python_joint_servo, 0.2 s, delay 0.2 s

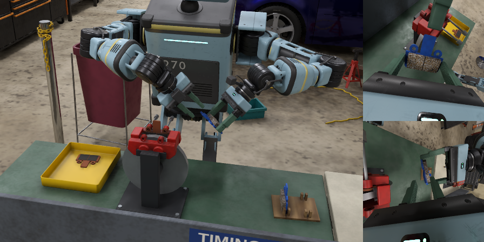R joints 118 10 -96 69 -41 66 24, 499 98 335, -29 64 -71, -30 64 70, 34. L joints 94 63 -73 122 92 -51 -9, 470 162 283, 31 -64 -70, -90 -44 0, 90. Torso joints 462. Base. Camera 1724 270 932, -87 -15 -46, -19 98 2
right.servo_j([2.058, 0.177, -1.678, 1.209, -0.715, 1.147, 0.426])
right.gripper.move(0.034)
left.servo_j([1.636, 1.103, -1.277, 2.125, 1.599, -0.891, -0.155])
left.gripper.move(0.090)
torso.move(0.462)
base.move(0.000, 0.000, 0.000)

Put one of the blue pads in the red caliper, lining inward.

right.servo_j([2.029, 0.140, -1.694, 1.231, -0.743, 1.070, 0.449])
left.servo_j([1.636, 1.105, -1.276, 2.126, 1.600, -0.890, -0.155])
left.gripper.move(0.080)
